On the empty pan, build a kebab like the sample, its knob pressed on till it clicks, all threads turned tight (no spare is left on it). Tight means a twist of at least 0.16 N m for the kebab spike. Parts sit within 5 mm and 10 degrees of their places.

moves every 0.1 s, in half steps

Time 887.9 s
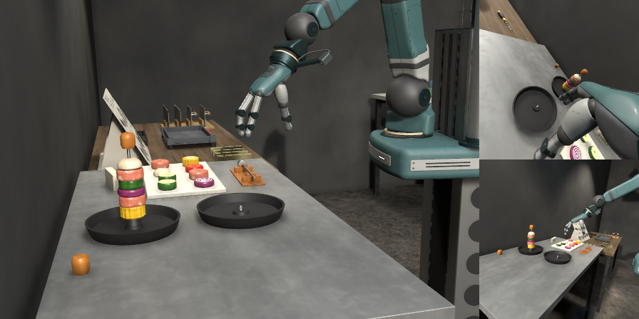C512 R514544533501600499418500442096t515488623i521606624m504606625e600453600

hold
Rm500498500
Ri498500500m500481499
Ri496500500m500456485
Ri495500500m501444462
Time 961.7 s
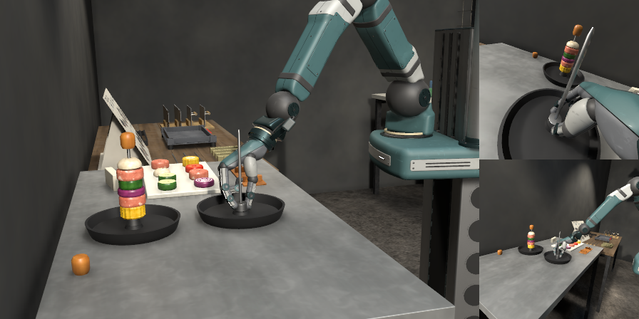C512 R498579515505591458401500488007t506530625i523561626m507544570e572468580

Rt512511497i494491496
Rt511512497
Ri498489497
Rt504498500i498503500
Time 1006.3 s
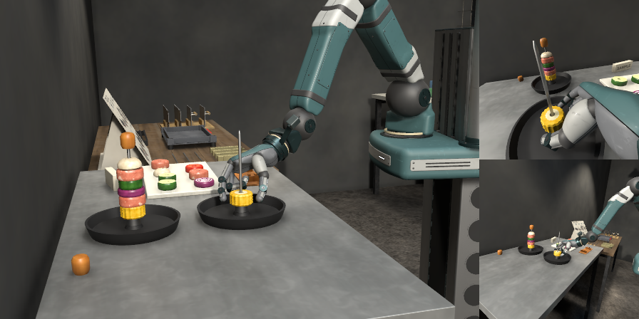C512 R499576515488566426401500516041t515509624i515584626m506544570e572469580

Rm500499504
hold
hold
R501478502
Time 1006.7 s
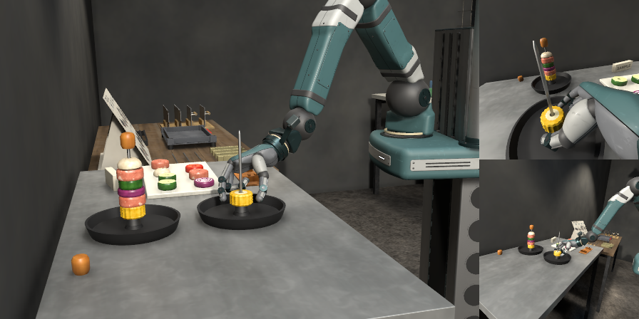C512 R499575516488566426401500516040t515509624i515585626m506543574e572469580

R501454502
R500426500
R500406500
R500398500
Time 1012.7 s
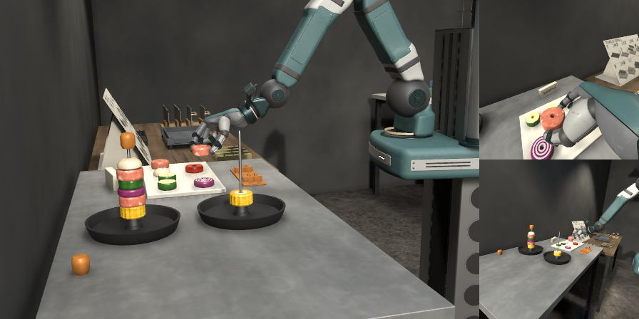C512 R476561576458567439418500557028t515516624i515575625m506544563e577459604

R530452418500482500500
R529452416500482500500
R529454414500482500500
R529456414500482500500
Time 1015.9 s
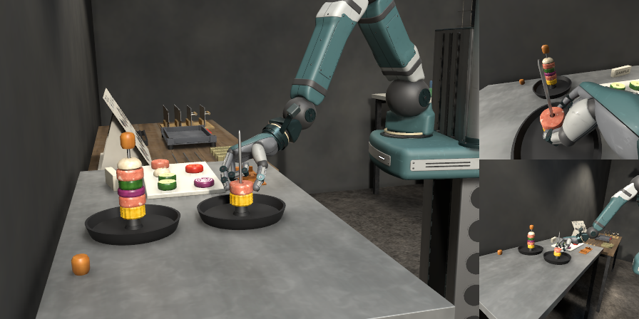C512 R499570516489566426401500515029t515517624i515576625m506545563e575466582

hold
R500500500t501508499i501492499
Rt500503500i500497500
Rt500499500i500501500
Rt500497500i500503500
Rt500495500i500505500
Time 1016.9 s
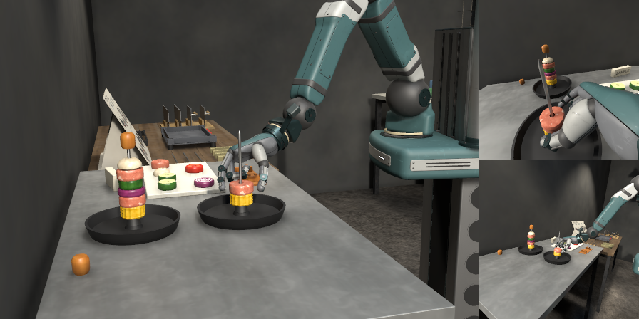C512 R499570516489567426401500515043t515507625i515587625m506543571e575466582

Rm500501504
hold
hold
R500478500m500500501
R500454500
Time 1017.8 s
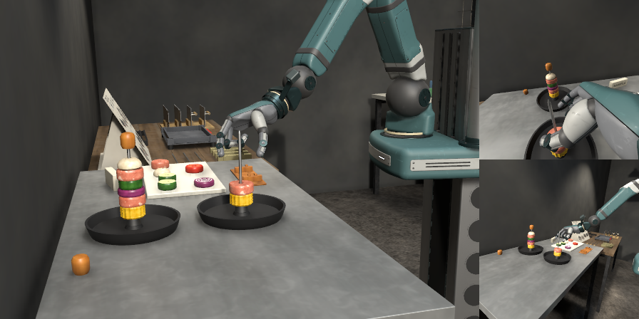C512 R499549516489567426401500515043t515507625i515587626m506544574e587458591

R491428527500506500500t500507500i501493500m500500499
R483462552500510500500t500501500i500499500m500500501
R477504570500514500500t500511500i501489500m500500499
R474538581500516500500t500498500i500503500m500500501
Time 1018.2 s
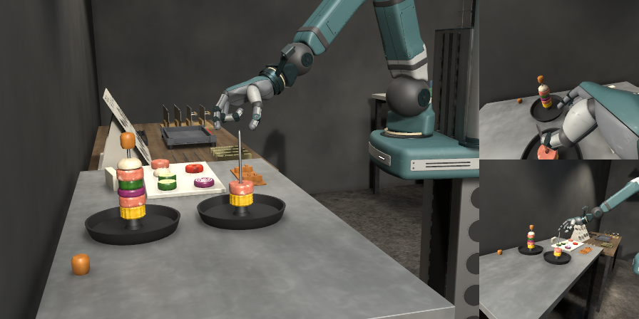C512 R496540526483567427402500522037t515511625i515582626m506543574e593455597

R471554584500518500500
R471554586500518500500
R472554588500518500500
R472552588500518500500
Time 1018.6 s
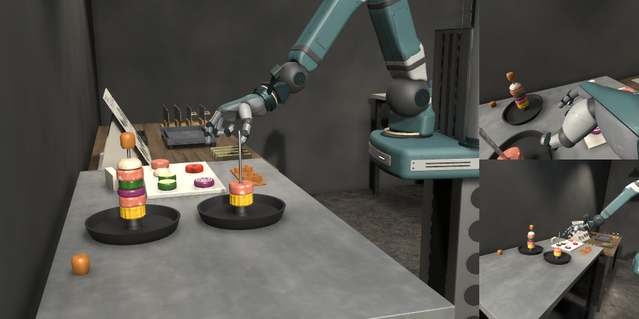C512 R490552544474566430406500535041t515509625i515585626m506544575e587456598

R472554588502518499500
R470554589502518499500
R471552586500520500500
R474548581500518500500
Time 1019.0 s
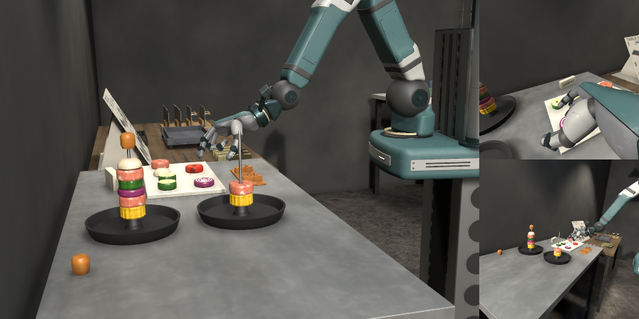C512 R484564563465567434412500548041t515508625i515586626m506544575e578460600

R480538565500514500500
R485526545500510500500
R491514527
R495504514
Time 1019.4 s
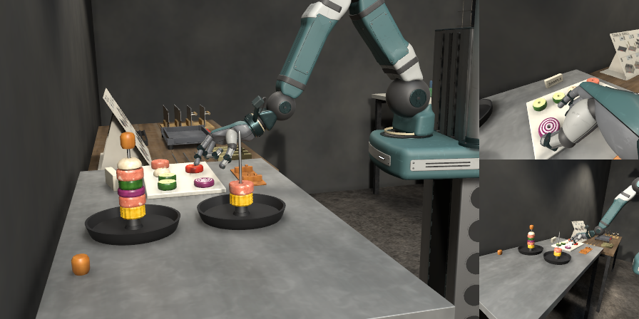C512 R480570573460567437416500554041t515508625i515586626m506544575e572462602

hold
R501500502500500500500
hold
hold
R493510489500498500500
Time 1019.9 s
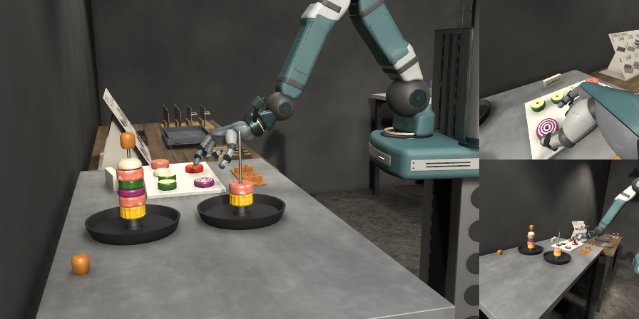C512 R480570573459567437416500554041t515508625i515586626m506544575e572462602

R487522481500496500500
R484532479
R487536483500498500500
R493534489500498500500
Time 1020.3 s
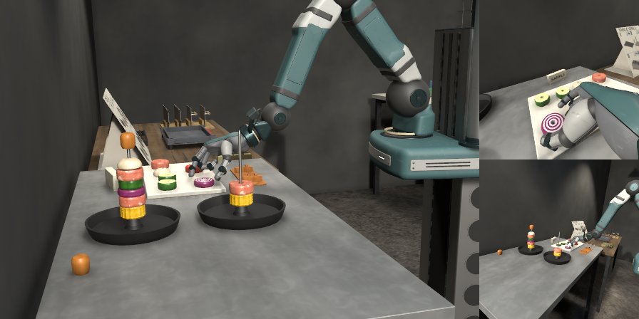C512 R477578569461567437415500552041t515508625i515586626m506544575e565467599

R497526495
R499512498
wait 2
Rt500504500i500496500
hold
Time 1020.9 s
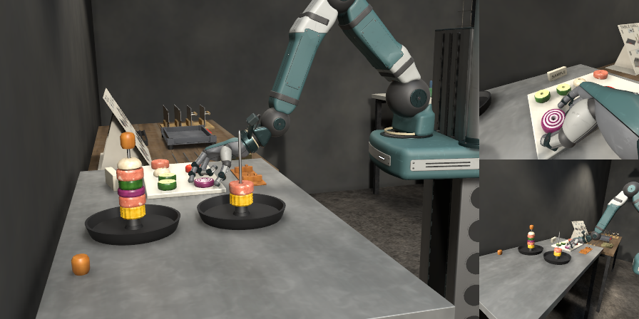C512 R477580569461567436415500552041t515509625i515585626m506544575e562469598

Ri500496500
Rt500503500i500495500
Rt500503500
Ri500495500
Rt500503500i500495500
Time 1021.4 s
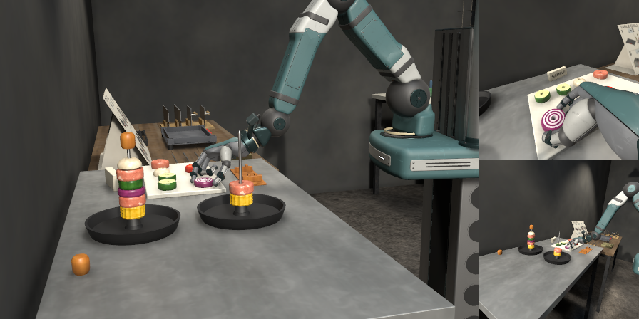C512 R477580569461567436415500552032t515513625i515578626m506544575e562469598

Rt500501500i500498500
Rt500505499i500495499m500500498
Rt500510499i500492499m500500497
Rt501511499i501491499m500500497
Rt500512499i501489499m500500497
Ri501488498m500500497
Rm500500497
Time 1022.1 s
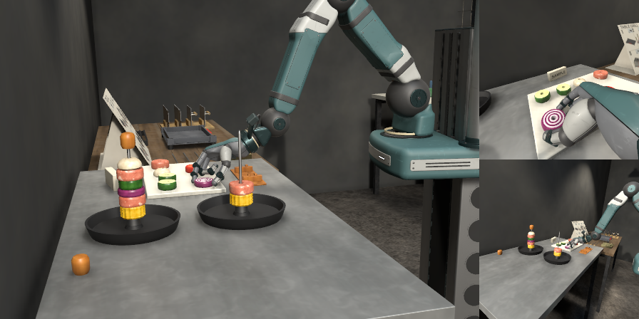C512 R477580569461567436415500552029t515515625i515576626m506544570e562469598

Rm500500497
R500490500
R500468500t500512498m500500497
R506442490500498500500
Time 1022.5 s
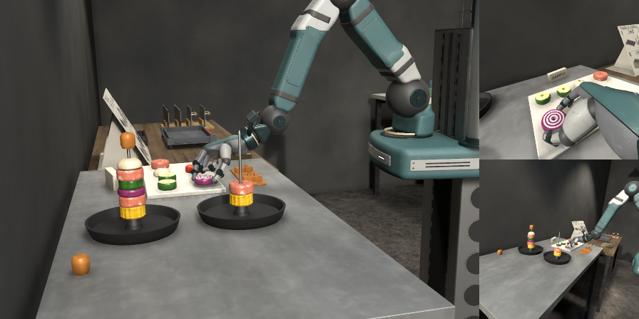C512 R477577569461567436415500552029t515515625i515575625m506544567e565467599

R512422474500494500500t501512498m500500497
R517416456500490500500
R525424437500486500500
R530432426500484500500m500501498
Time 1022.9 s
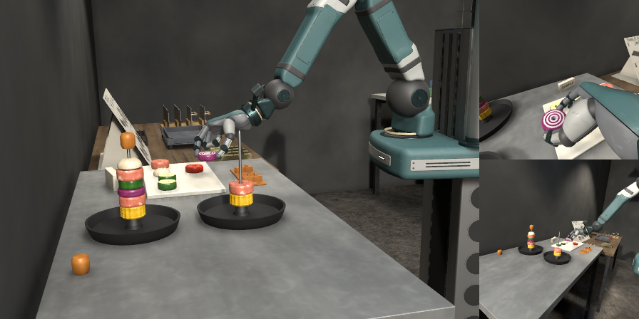C512 R481560560466567434411500546029t515515624i515575625m506544564e579459600

R531436421500482500500
R530436419500482500500
R530438419500482500500
R532438419498482501500
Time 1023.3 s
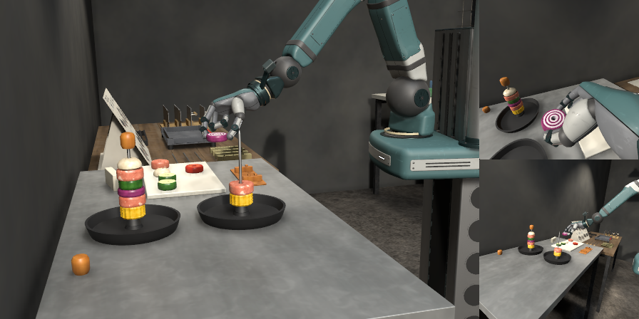C512 R487546543475567430406500534030t515515624i515575625m506545563e589455599

R532438419498482501500
R535448414499482498500
R538466409499482498500
R534482416498482501500
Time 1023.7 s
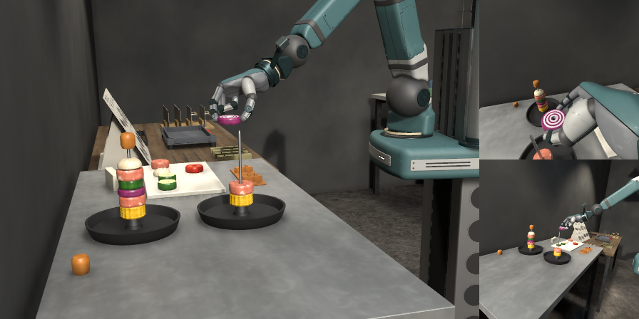C512 R495535525484567428402501522030t515515624i515575625m506545563e594454598

R526496435498486501500
R517502462500492500500
R508500483
hold
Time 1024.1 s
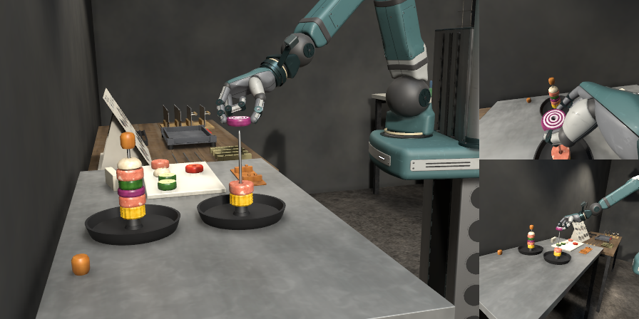C512 R499535515489567427401500515030t515515624i515575625m506545563e594455596

hold
hold
R500510500
R502522499
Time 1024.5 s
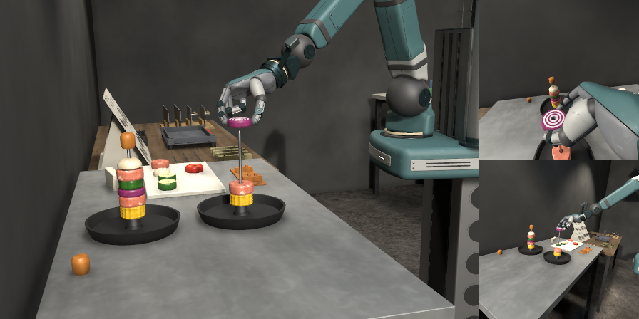C512 R499536515489567426401500515030t515515624i515575625m506545563e593455595

R500528500
R500532500500500500500
R500544500
R500560500
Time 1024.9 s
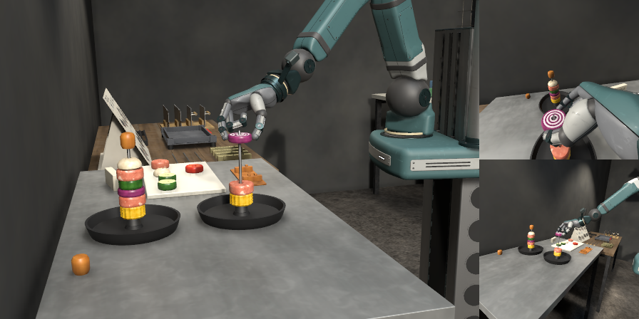C512 R499545515489567426401500515030t515515624i515575625m506545563e590456593

R500572500
R500578500t500511499
R501570502
R501554502
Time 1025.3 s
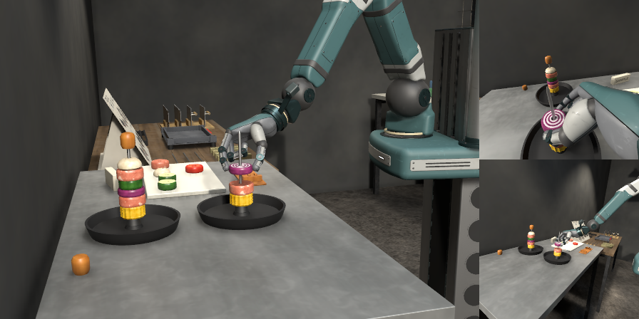C512 R499561515489567426401500515030t515515624i515575625m506545563e581461587

R500538500
R500524500
R500512500
hold
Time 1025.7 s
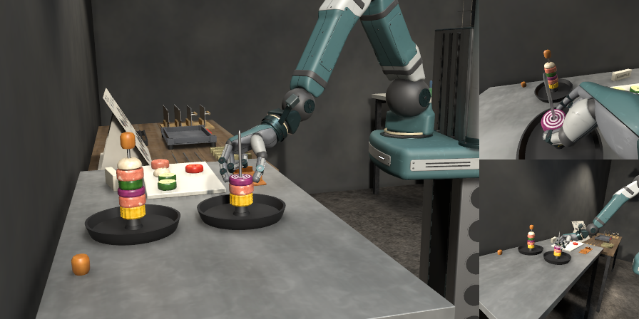C512 R499565515489567426401500515030t515515624i515575625m506545563e578464584

hold
Rt500506499i501495499
Rt499500500i500499500
Rt500498500i500502500
Rt500496500i500504500
Rt500491500i500510500m500499503
Ri500510500m500499506
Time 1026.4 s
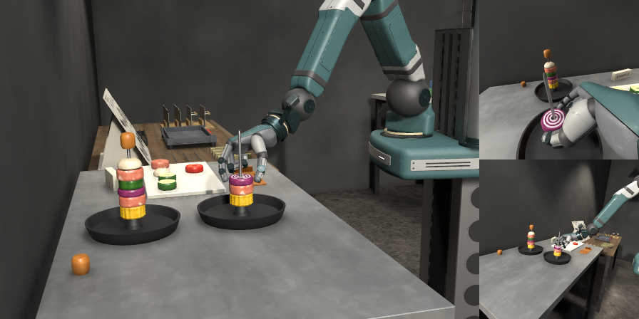C512 R499565515489567426401500515037t515511625i515581625m506544563e578464584

Rt500496500i500506500
Rm500500506
Rm500500506
Rt500501500
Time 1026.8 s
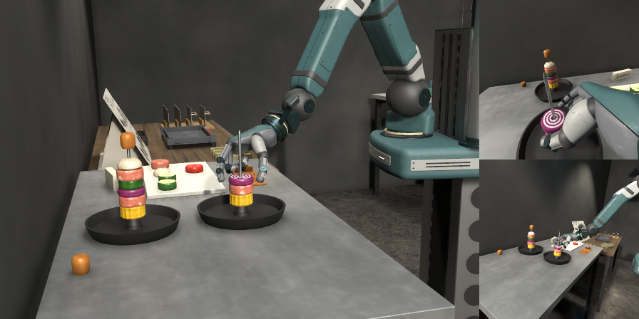C512 R499565515489567426401500515043t515507624i515587625m506543571e578464584

Rm500500503
hold
hold
R501478502
R501452502
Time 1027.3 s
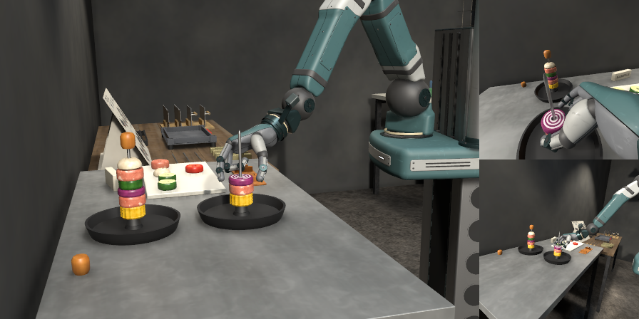C512 R499563515489567426401500515043t515507624i515587625m506543574e579463585

R500426500
R498406501
R497398505
R492408515500504500500t500504500i500496500
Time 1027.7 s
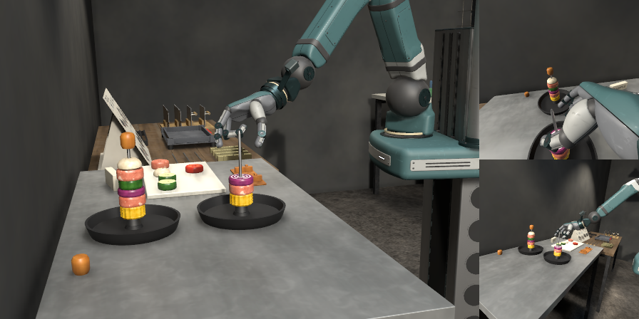C512 R499544515489567427401500515043t515507624i515587625m506543574e589457592

R471456539498510501500t501509500i501490500m500500499
R452510560498516501500t500503500i500497500m500500501
R444540571498518501500t501513499i501486499m500500499
R444548575498518501500t500498500i500503500m500500501
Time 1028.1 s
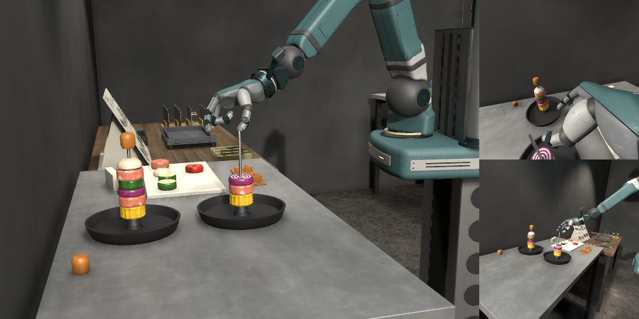C512 R490542527481566427403500525032t515514624i515579625m506543574e588456595

R444550577500518500500
R444550577500518500500
R444550577498518501500
R444548577498518501500
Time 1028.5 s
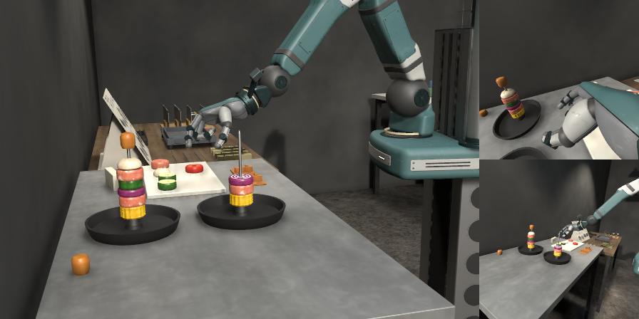C512 R477553543471565430408501538036t516512625i515582625m506543574e578460595

R444548577499518502500
R444550577499518502500
R444548577498516501500
R447546572500516500500
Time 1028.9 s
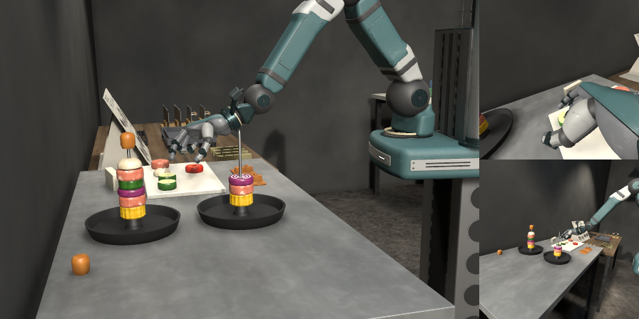C512 R465564559462564433413500550037t516511625i515583625m506543574e567466597

R460536558500512500500
R474524540501508502500
R486512524
R495504512500502500500
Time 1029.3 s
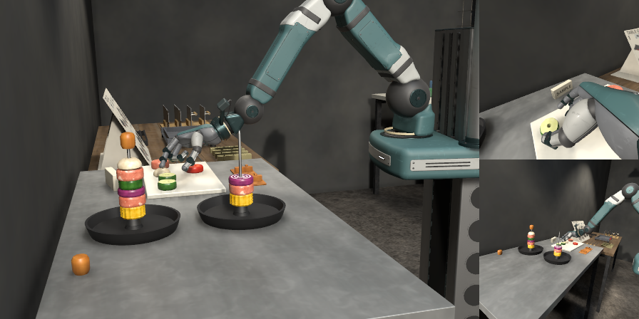C512 R458570568458564436417500555037t516511625i515583625m506543574e560471599

hold
hold
hold
R492510492
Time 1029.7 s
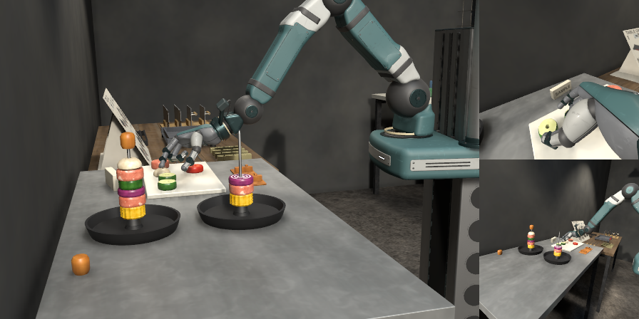C512 R458570568457564436417500556037t516511625i515583625m506543574e560471599

R485522481500498500500
R484532479500496500500
R487538483
R493534489
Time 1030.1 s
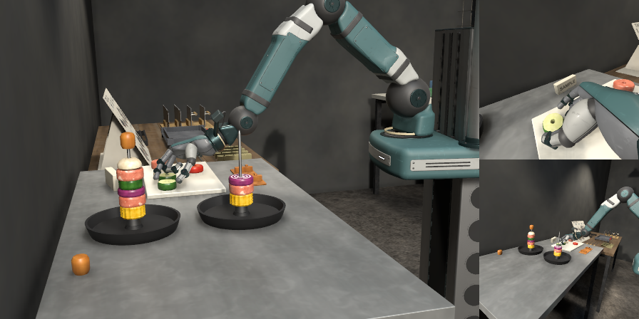C512 R455578564459564435416500554037t516511625i515583625m506543574e555476597

R497526497
R499512498
R502506499
hold
Rt500505500i500495500
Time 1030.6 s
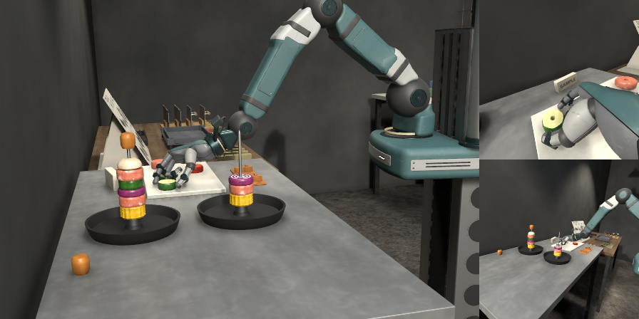C512 R455579564459564435416500554037t516511625i515583625m506543574e553478596

hold
Ri500495500
Rt500504500i500495500
Rt500504500i500495500
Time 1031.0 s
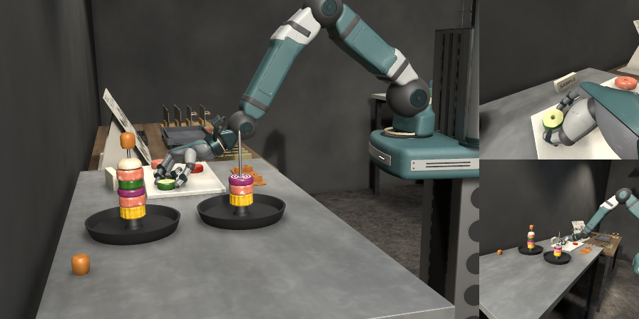C512 R455579564459564435416500554028t516517625i515576625m506543574e553478596

Ri500495500
Rt499500500i500499500
Rt500504499i500496499m500500499
Rt500508499i500493499m500500497
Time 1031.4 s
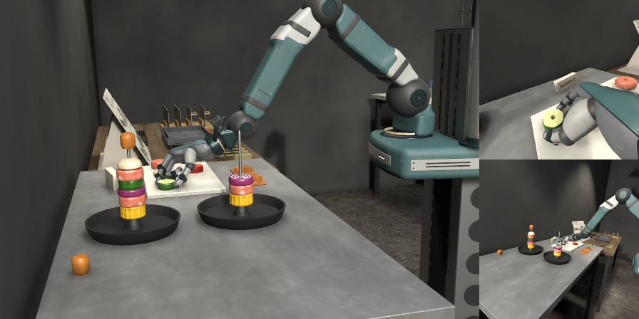C512 R455579564459564435416500554026t515518624i515574625m506543574e553478596

Rt501511498i501490498
Rm500500497
Rt500511498i501489498m500500497
Rm500500497
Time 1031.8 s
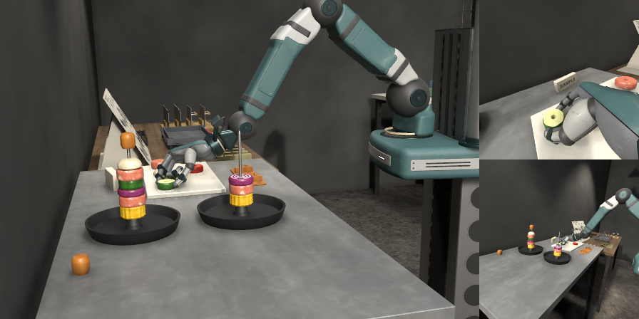C512 R455580564459564435416500554024t515520624i515573625m506544570e553478596

Rm501500497
Rt501510499m501500497
hold
Rm500500497
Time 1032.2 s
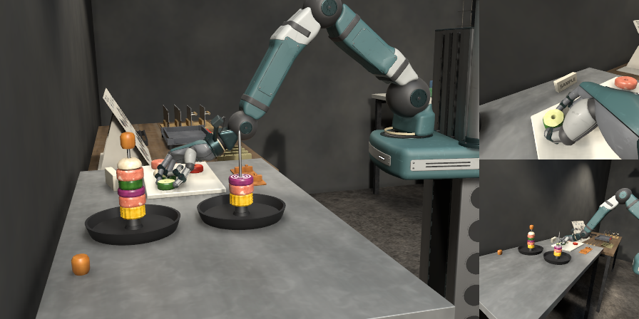C512 R455579564459564435416500554023t515520624i515573625m506544567e553478596

hold
hold
Rm500501497
hold
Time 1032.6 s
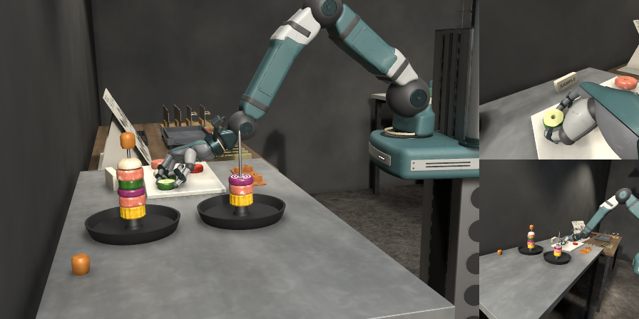C512 R455580564459564435416500554024t515520624i515573625m506544564e553478596

hold
hold
hold
hold
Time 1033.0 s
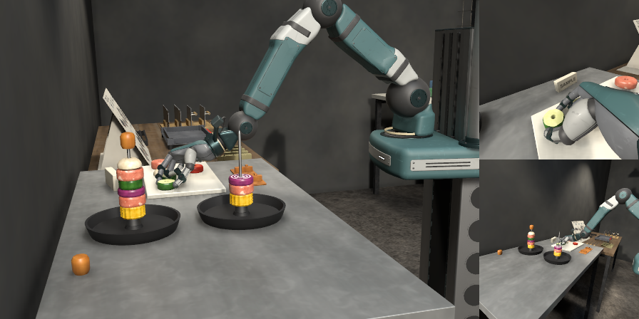C512 R455580564459564435416500554024t516520624i515573625m506545563e553478596

R502484499
R503460497
R513434486500498500500t500508499i501492499
R524420473500494500500t500505499i501495499
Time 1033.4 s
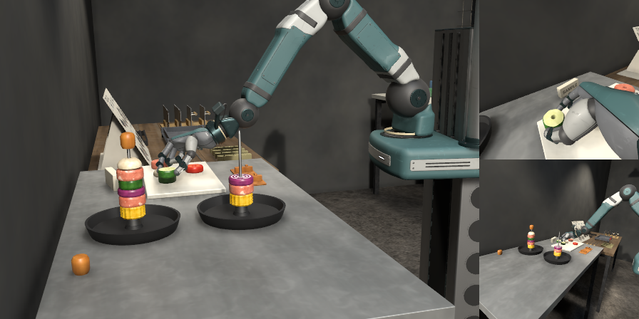C512 R457569562460564434415500553024t515520624i515573625m506545563e558473597

R538426457500490500500t500504500i501496500m500500502
R550436445500488500500t500504499m500500503
R554444440500486500500
R556444437500486500500t501505499i500494499
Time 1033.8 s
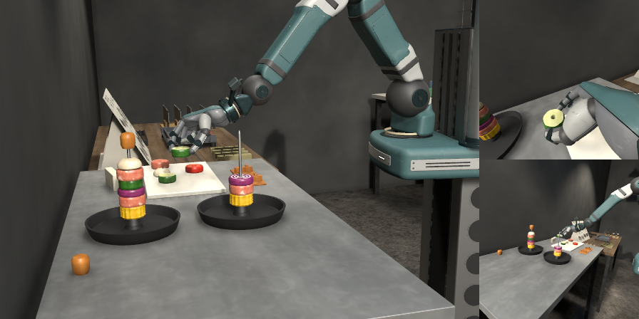C512 R467555550465564431411500545025t515519624i515574626m506545565e571464596

R555446436500486500500t501506499i500493499
R557446435500486500500t501507499i500492499m500500499
R557446435500484500500t501506499i501493499
R557446435499484498500t501505499i501495499
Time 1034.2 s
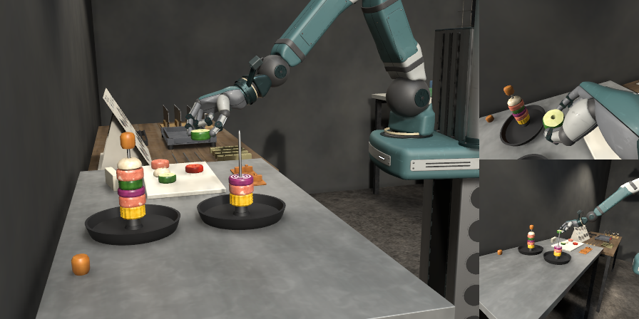C512 R480543537473564428406500534025t515519624i515573625m506545565e583458596

R557448433499484498500t501504499
R559452433500484500500t500506499m500500501
R562464430500482500500t500507499i500493499
R560480430500482500500t500508499m500500499
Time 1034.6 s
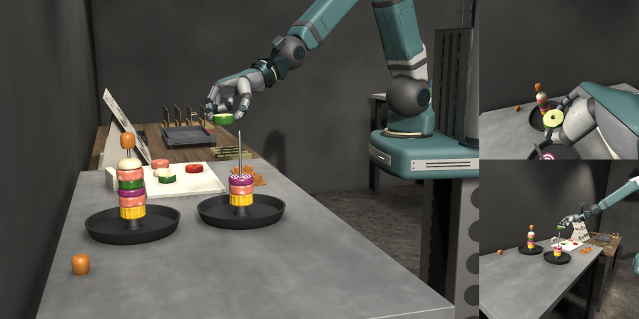C512 R493534522483564425403500522025t515519624i515573625m506545565e592455597

R549494443500486500500t501509499i501491499
R535500460498490501500t501510499i502490498m500500498
R519502478t501508499i502491498
R508502492t501505500i501495499
